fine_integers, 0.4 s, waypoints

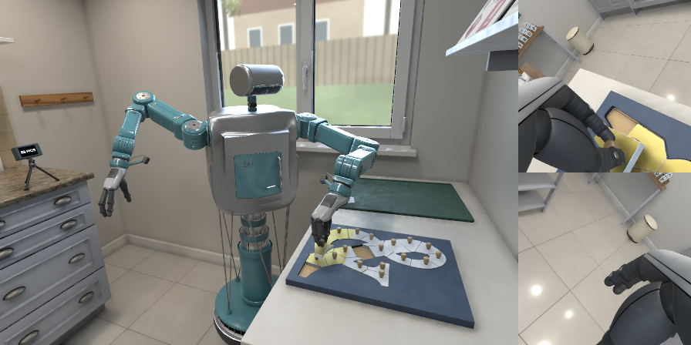R 198 -540 122, -5 0 -100, 88 -47 -5, 96, tips 15 -12 123, 21 106 124, 4 106 125. L 600 64 84, -1 0 -100, -50 87 0, 1, tips 15 -36 125, 16 -60 125, 6 -44 64. Base. Camera 1316 -299 527, -93 24 -28, 26 96 -4
19810,-53979,12233,-26712,-15993,666,9600,1504,-1203,12307,2121,10564,12425,405,10633,12533,60002,6390,8371,8101,-30275,19,114,1546,-3597,12464,1568,-5993,12524,632,-4428,6407,0,0,0

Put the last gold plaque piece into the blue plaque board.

19812,-53972,12215,-26704,-15993,650,9600,1500,-1198,12309,2123,10560,12426,403,10630,12534,62588,1388,6553,5928,-30853,31,0,1610,-4224,12294,1659,-5394,12354,624,-4427,6392,0,15,1
